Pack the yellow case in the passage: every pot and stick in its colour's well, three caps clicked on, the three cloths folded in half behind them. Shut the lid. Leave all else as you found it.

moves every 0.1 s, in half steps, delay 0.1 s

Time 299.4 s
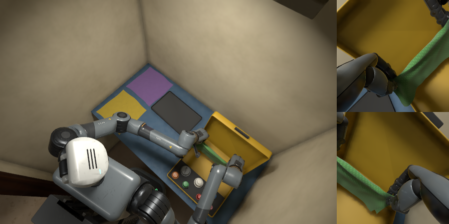C565 R581770298500600500564500577000t518531622i523546623m506543622r486543556e514750211 L544774332500600500419500442000t516459622i524444625m506444624r486457557e437733346

R526500480 L521500479e527472494
R520500483500498500500 L517500483e519478493
R513498488 L512500489e515482495
R508498494 L508500494500498500500e510486498
R505500497 Le506492500
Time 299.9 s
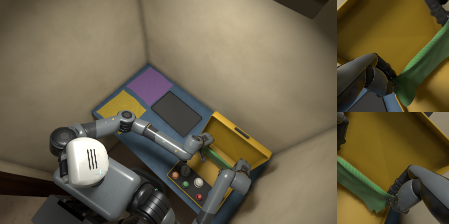C565 R587770292500600500562500578000t518531622i523546623m506543622r486543556e516748210 L550774327500600500419500441000t516459622i524444625m506444624r486457557e444726344

hold
R500498500
hold
hold
hold
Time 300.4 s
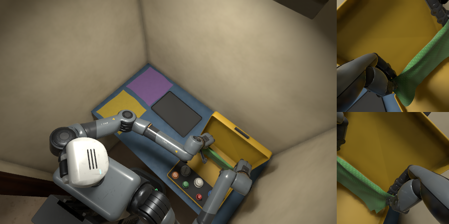C565 R588770292500600500562500578000t518531622i523546623m506543622r486543556e516748210 L550774327500600500420500440000t516459622i524444625m506444624r486457557e444725344

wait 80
R497500497 L497502497
R494502492500498500500 L492502493e498492509
R488504487 L488504489e497488513
R485504484 L485506484e497490513
R483506480 L482508481e497488513
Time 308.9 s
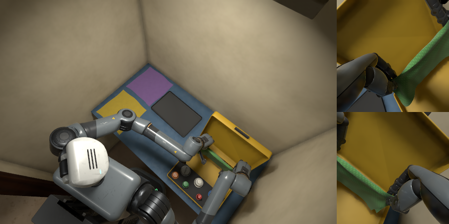C565 R586771290500600500562500579000t518531622i523546623m506543622r486543556e513748207 L548775325500600500420500440000t516459622i524444625m506444624r486457557e444724346

R482506479 L480510480e500480516
R479506479 L480510480e501478514
R479508479 L480510480e502478513
R482506479500498500500 L480508480500498500500e504476511
R482506479 L480508480e505474510
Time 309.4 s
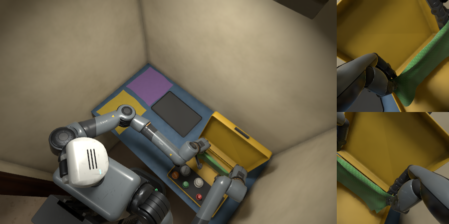C565 R581772285500600500562500579000t518531622i523546623m506543622r486543556e507748204 L544777320500600500420500440000t516459622i524444625m506444624r486457557e444719349

R482506479 L480508480e506474508
R480508477 L480510480e503486505
R480508477 L480512480
R480508480 L482514481
R482512481 L485518484
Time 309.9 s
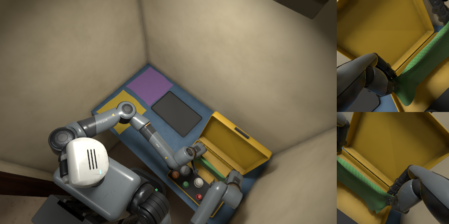C565 R576774279500600500561500579000t518531622i523546623m506543622r486543556e500748199 L539780314500600500421500439000t516459622i524444625m506444624r486457557e445715351

R485516481500498500500 L486522485
R489522485 L488524489
R491524489 L492526493
R495526493 L497526497
R495524496 L496526499
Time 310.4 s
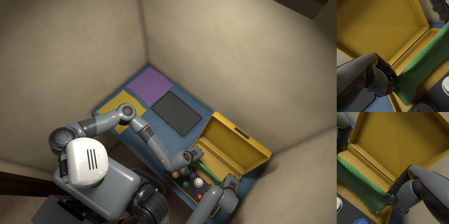C565 R572779275500600500560500580000t518531622i523546623m506543622r486543556e493747197 L536786311500600500420500439000t516459622i524444625m506444624r486457557e444719350

R497518497 L497520500
R500512497 L498512499
L500506500
R500502500
hold
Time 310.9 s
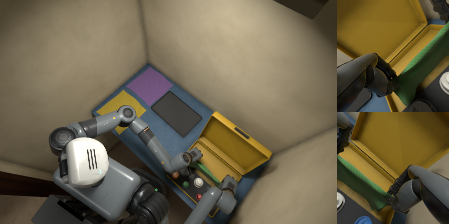C565 R572784275500600500560500580000t518531622i523546623m506543622r486543556e491747197 L535790310500600500420500439000t516459622i524444625m506444624r486457557e444721349

hold
hold
hold
hold
hold
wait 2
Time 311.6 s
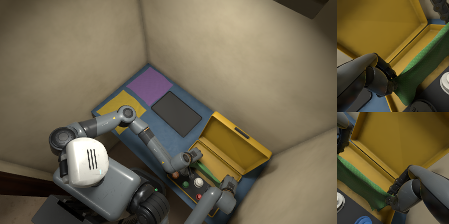C565 R572784275500600500560500580000t518531622i523546623m506543622r486543556e491747197 L535790311500600500420500439000t516459622i524444625m506444624r486457557e444721349

hold
hold
hold
hold
hold
hold
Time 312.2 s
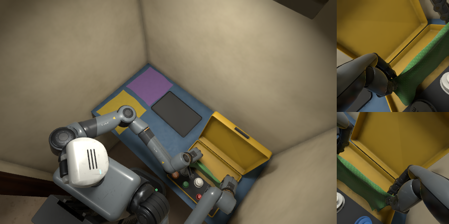C565 R572784275500600500560500580000t518531622i523546623m506543622r486543556e491747197 L535790311500600500420500439000t516459622i524444625m506444624r486457557e444721349

hold
hold
hold
hold
hold
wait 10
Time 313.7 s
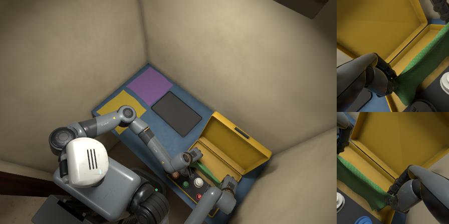C565 R572784275500600500560500580000t518531622i523546623m506543622r486543556e491747197 L535790311500600500420500439000t516459622i524444625m506444624r486457557e444721349

hold
hold
hold
hold
hold
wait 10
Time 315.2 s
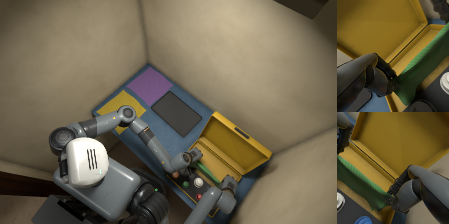C565 R572784275500600500560500580000t518531622i523546623m506543622r486543556e491747197 L535790311500600500420500439000t516459622i524444625m506444624r486457557e444721349

hold
hold
hold
hold
hold
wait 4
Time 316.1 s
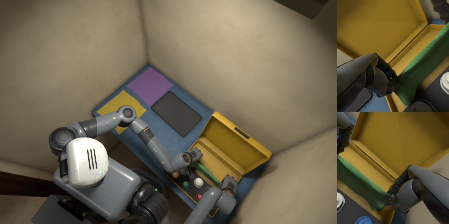C565 R572784275500600500560500580000t518531622i523546623m506543622r486543556e491747197 L535790311500600500420500439000t516459622i524444625m506444624r486457557e444721349

hold
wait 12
R502500501 L499502502
R505504504 L500504503
R508508507 L503506505
R509510508 L506508508e503496497
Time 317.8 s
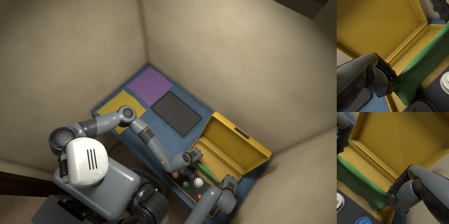C565 R572784275500600500560500580000t518531622i523546623m506543622r486543556e492748198 L536791311500600500420500439000t516459622i524444625m506444624r486457557e444721348

R511512512 L506510508e505494497
R512514513 L506512508e504500495
R511514512 L508512509
R511512512 L506510508
R511514512 L506510508
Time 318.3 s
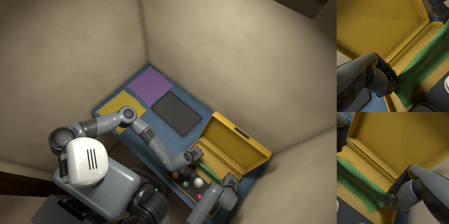C565 R575788278500600500560500580000t518531622i523546623m506543622r486543556e495749200 L538794313500600500421500439000t516459622i524444625m506444624r486457557e445721347

R511514512 L508512507
R512514513 L508512507
R511514512 L506512508
R511516512 L506512508
R511516512 L506510508
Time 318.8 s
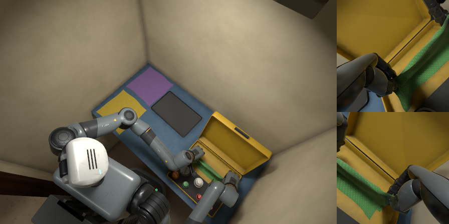C565 R578792282500600500560500580000t518531622i523546623m506543622r486543556e498751204 L540797315500600500421500439000t516459622i524444625m506444624r486457557e445722346

R509516511 L505510507
R509514511 L505512507
R509516511 L506512505
R509516511 L508512507
R509516511 L506512508
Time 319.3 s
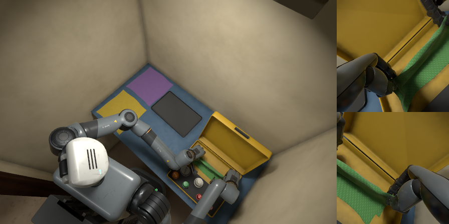C565 R581797285500600500560500580000t518531622i523546623m506543622r486543556e501753207 L541800317500600500420500439000t516459622i524444625m506444624r486457557e445724344

R509518511 L505512507500498500500
R509518511 L505512507
R509516511 L505512507
R511516509 L506512505
R511518509 L506512505
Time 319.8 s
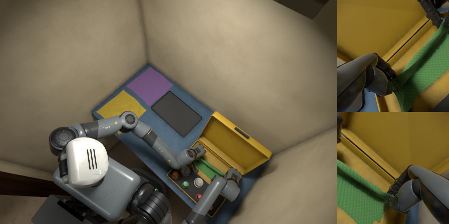C565 R583801288500600500560500580000t518531622i523546623m506543622r486543556e503754210 L543803319500600500421500439000t516459622i524444625m506444624r486457557e446725342

R509518511 L506512508
R508518509 L506512508
R508516509 L505512507
R508514509 L503512505
R508512507 L503512505
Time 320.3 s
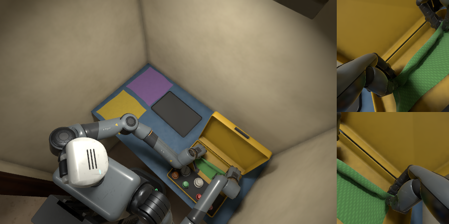C565 R586806290500600500560500580000t518531622i523546623m506543622r486543556e505755213 L545806320500600500421500439000t516459622i524444625m506444624r486457557e447726340

R505510504 L500512506
Lm500514492
L499508504
R502500501
hold
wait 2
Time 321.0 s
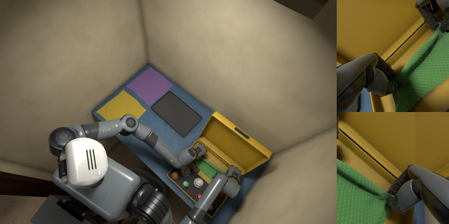C565 R586807291500600500560500580000t518531622i523546623m506543622r486543556e505756214 L545807320500600500421500439000t516459622i524444625m506444624r486457557e447727339

hold
R502502501
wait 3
R500496500 L497504503
R497492497 L496500502
R495486493 L493496499e499490510
R492480491 L491488495
R489476488 L491482492
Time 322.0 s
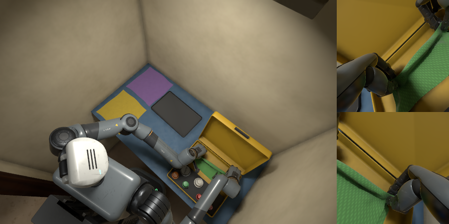C565 R586805290500600500560500580000t518531622i523546623m506543622r486543556e504755212 L544806320500600500421500439000t516459622i524444625m506444624r486457557e446725341

R488474487 L492478491
R488474487 L491478492
R488474487 L489478491
R488474487 L491478489
R488476484 L491480489
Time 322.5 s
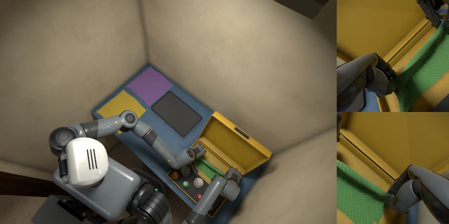C565 R582798287500600500560500580000t518531622i523546623m506543622r486543556e502753208 L542800318500600500421500439000t516459622i524444625m506444624r486457557e446723344

R486476485 L489480491
R485478484 L488480489
R485478484 L488480489
R485478484 L486482488
R485478484 L486482488
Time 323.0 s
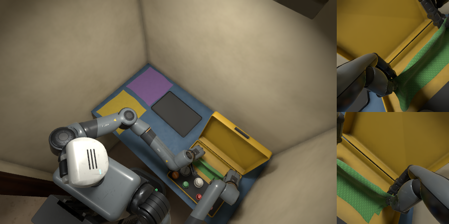C565 R579792283500600500560500580000t518531622i523546623m506543622r486543556e499751203 L539795315500600500421500439000t516459622i524444625m506444624r486457557e445722347

R483478483 L488482487e501488508
R483478483 L488482487
R483480483500500500500 L486484488
R485480484 L486484488
R483480483 L486482488
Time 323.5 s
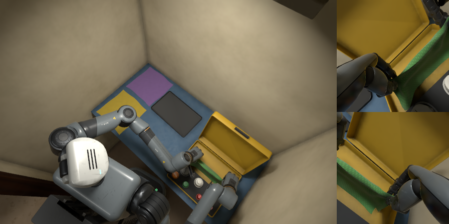C565 R574786278500600500561500580000t518531622i523546623m506543622r486543556e494748199 L536790311500600500421500439000t516459622i524444625m506444624r486457557e444720349

R485480484 L488482489
R486484485 L489486491
R491488489 L491490492
R494492492 L494494495
L497496497
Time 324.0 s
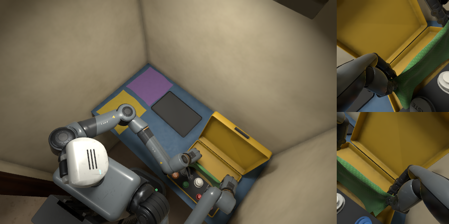C565 R571782274500600500561500580000t518531622i523546623m506543622r486543556e491746196 L533786308500600500421500439000t516459622i524444625m506444624r486457557e444719350

R498498499
hold
hold
hold
hold
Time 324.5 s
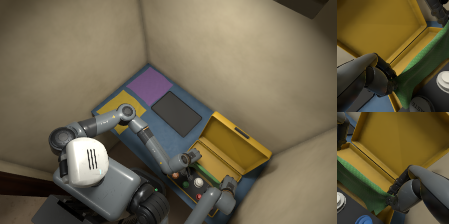C565 R571782274500600500561500580000t518531622i523546623m506543622r486543556e491746196 L533786308500600500421500439000t516459622i524444625m506444624r486457557e444719350

hold
R498498499
hold
hold
hold
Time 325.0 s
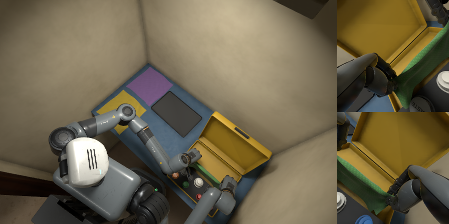C565 R570782274500600500561500580000t518531622i523546623m506543622r486543556e491746196 L533786308500600500421500439000t516459622i524444625m506444624r486457557e444719350

hold
hold
hold
hold
hold
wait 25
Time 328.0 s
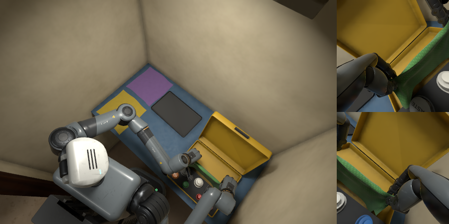C565 R570782274500600500561500580000t518531622i523546623m506543622r486543556e491746196 L533786308500600500421500439000t516459622i524444625m506444624r486457557e444719350

hold
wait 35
R501504498 L500502500
R502506501 L500506500
R503512503 L502510501
R503516503 L502512504
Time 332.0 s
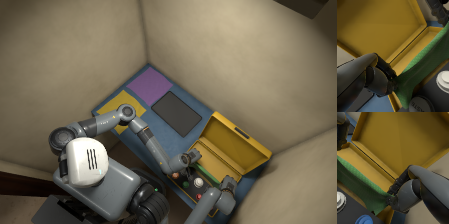C565 R571783274500600500561500580000t518531622i523546623m506543622r486543556e491746196 L533787308500600500421500439000t516459622i524444625m506444624r486457557e444720349

R505518504 L502514504
R505518507 L503516503
R506518508 L505516504
R509518508 L503514505
R509518508 L505514507
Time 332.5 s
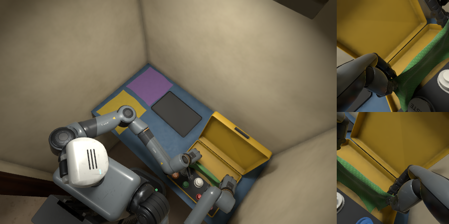C565 R572788276500600500560500580000t518531622i523546623m506543622r486543556e492748198 L534791310500600500421500439000t516459622i524444625m506444624r486457557e444721348

R508516509 L506514505
R509516511 L505514507
R509516511 L505514507
R509516511 L506512508e503498497
R509516511 L506512508e503496497
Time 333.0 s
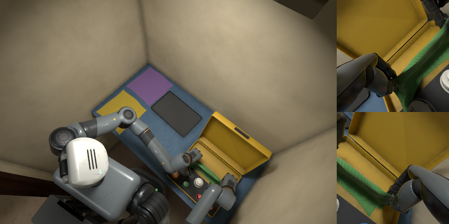C565 R575793279500600500560500580000t518531622i523546623m506543622r486543556e494750200 L536795311500600500421500439000t516459622i524444625m506444624r486457557e444722347

R511516509 L508512507
R511516509 L506514505
R509516511 L506514508
R509516511 L506512508
R509516511 L506512508
